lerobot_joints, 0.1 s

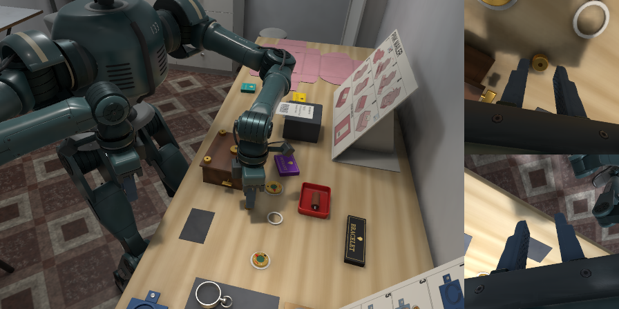R joints 90 62 -81 134 -84 96 2, 321 -215 133, 0 0 -100, -94 33 0, 31. L joints 78 13 -84 83 -102 91 112, 476 7 37, 0 -1 -100, 69 -73 1, 30. Torso joints 329. Base. Camera 804 -472 646, -48 60 -63, 77 64 2
{"right_j1.pos": 89.8, "right_j2.pos": 61.9, "right_j3.pos": -81.3, "right_j4.pos": 134.2, "right_j5.pos": -83.9, "right_j6.pos": 96.2, "right_j7.pos": 2.0, "right_grip.pos": 28, "left_j1.pos": 77.9, "left_j2.pos": 13.5, "left_j3.pos": -84.3, "left_j4.pos": 83.2, "left_j5.pos": -101.9, "left_j6.pos": 90.8, "left_j7.pos": 112.2, "left_grip.pos": 27, "t1.pos": 329.4, "forward.pos": 0.0, "left.pos": 0.0, "turn_left.pos": 0.0}

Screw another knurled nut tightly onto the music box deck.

{"right_j1.pos": 89.8, "right_j2.pos": 61.9, "right_j3.pos": -81.3, "right_j4.pos": 134.1, "right_j5.pos": -83.9, "right_j6.pos": 96.2, "right_j7.pos": 2.0, "right_grip.pos": 28, "left_j1.pos": 77.1, "left_j2.pos": 13.4, "left_j3.pos": -84.8, "left_j4.pos": 82.8, "left_j5.pos": -102.5, "left_j6.pos": 89.9, "left_j7.pos": 112.0, "left_grip.pos": 27, "t1.pos": 329.3, "forward.pos": -0.1, "left.pos": 0.0, "turn_left.pos": 0.0}
